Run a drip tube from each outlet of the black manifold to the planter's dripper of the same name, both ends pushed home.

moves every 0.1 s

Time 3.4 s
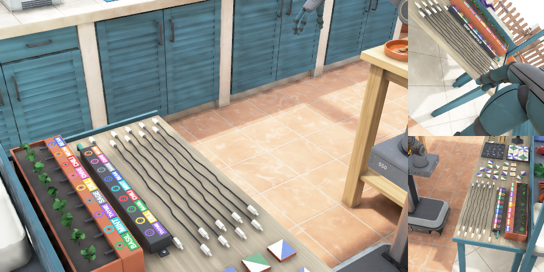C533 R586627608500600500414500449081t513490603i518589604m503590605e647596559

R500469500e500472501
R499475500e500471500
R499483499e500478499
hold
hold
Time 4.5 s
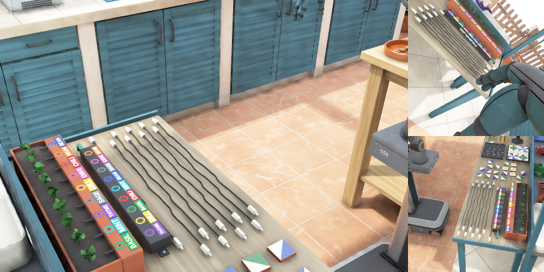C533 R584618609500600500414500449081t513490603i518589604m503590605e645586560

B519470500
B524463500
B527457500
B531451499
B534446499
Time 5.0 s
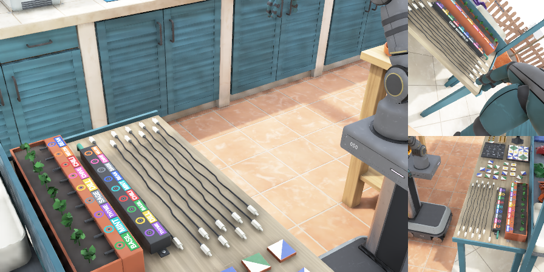C533 R563618620500600500414500449081t513490603i518589604m503590605e624586570

B536443500
B538441500
B539439500
B539439500
B538440500
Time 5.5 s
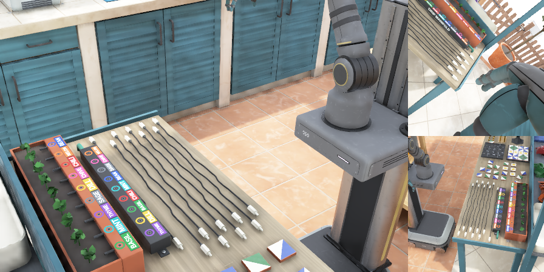C533 R530618636500600500414500449081t513490603i518589604m503590605e591586587

B537442499
B535445499
B532449500
B529454500
B525460500
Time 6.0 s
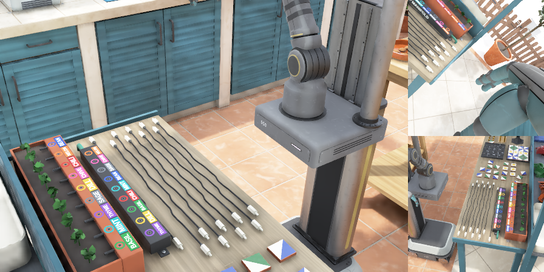C533 R501618651500600500414500449081t513490603i518589604m503590605e562586601

B521468500
B516475500
B511483500
B506491500
hold
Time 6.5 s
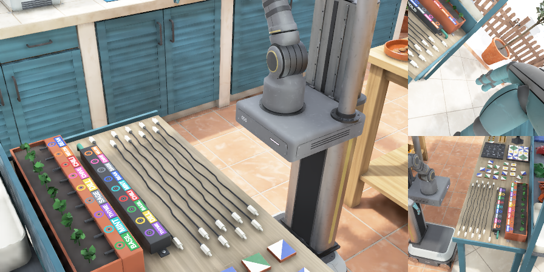C533 R488618658500600500414500449081t513490603i518589604m503590605e549586608

R501499498
hold
hold
hold
Rm500499500
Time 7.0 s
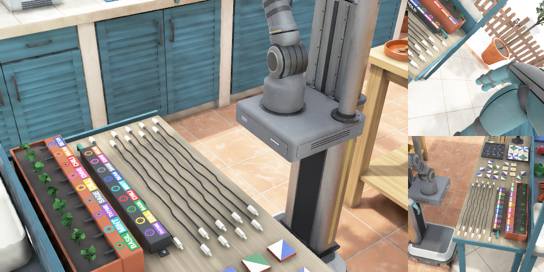C533 R488618657500600500414500449081t513490603i518589604m503590605e549586608

Ri498500500m500484499
Ri496500500m500463488
Ri496500500m501453468
Ri497500500m502464463
Rm501483472
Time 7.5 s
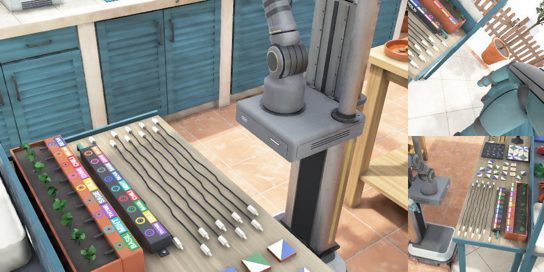C533 R488618657500600500414500449062t513490603i514589604m505539573e549586608

hold
Rm500498494
Rm500500496
R496502495t500506501i500495501
R491507489501500500500t500509500i499490498
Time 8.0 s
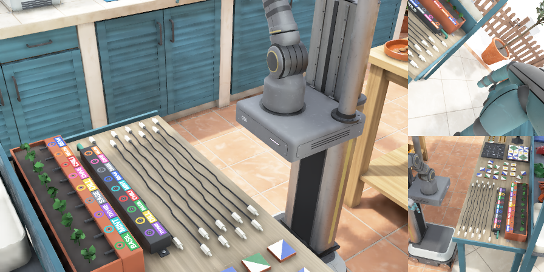C533 R488619657500600500414500449056t513492604i513586605m505537563e549586607

R483513480t500512495i500488494
R475520471502500500500t500513488i500487486
R467526463502500500500t500511487i500489488
R462531456503499501500t500511491i500490493
R459533453503499501500t501511496i501490499
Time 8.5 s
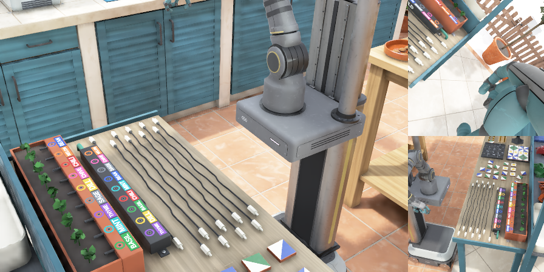C533 R477628644499600503414501449028t513511592i513566591m505537563e549582601

R458535451t501510498i501495500
R457535451503500501500t501505499i501495500
R457535450i500496500
R457535451503500501500
R457535450t500501500i500498500
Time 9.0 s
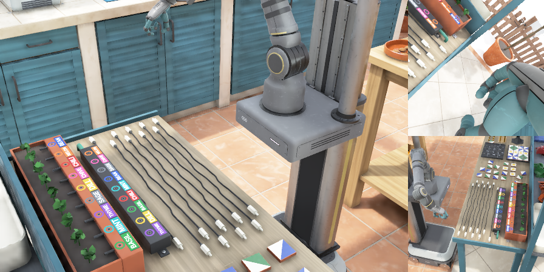C533 R459642625499600506414502448017t514518590i514559592m505537563e545581595

R457535451503499500500t500502500
R457535451503499501500t500505499i501493498m501500499
R457535451t500501500i500499500m501500500
R458535451502500501500t500505499i501495498m500500499
R458535451503500501500t500500501i500503501m500500501
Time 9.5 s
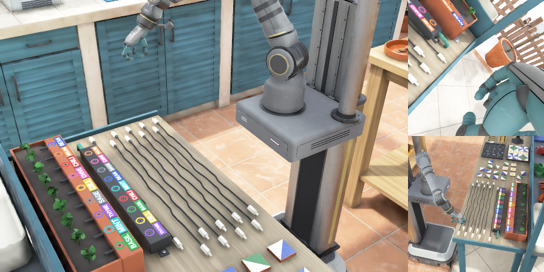C533 R442657606498600509415503448011t514523590i515554591m505537562e536585594

R457535451503500501500
R457535451503500501500
R457536451502500501500
R458537451502499501500t500499500
R459539453503499501500
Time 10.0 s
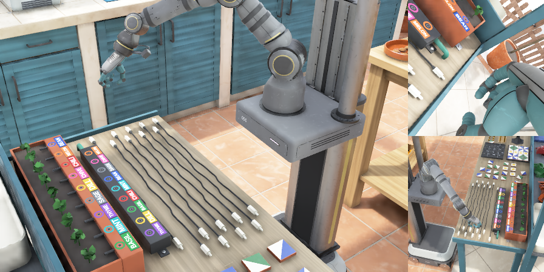C533 R425671586498599513415505448013t514521591i515558592m505537563e521593590

R461543456
R464548459503500501500
R468551464503500502500
R473551469
R479546476502500501500
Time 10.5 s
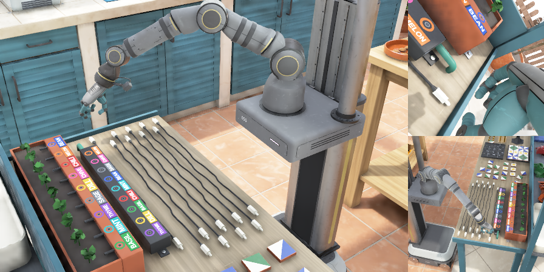C533 R411691571497599516415506447014t514521591i515558592m505537563e507610581

R485538483502500501500
R491526489
R495514494
hold
hold
